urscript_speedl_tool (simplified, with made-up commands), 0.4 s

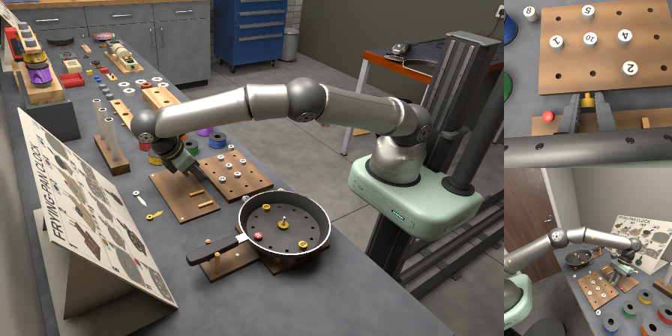R -112 583 793, 48 82 32, 55 0 -83, 19. Camera 600, 3 57 82, 100 -6 0

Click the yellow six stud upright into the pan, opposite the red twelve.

speedl(in_tool([0.007, 0.000, -0.010, 0.00, 0.00, 0.00]), a=5)
rq_move(234)
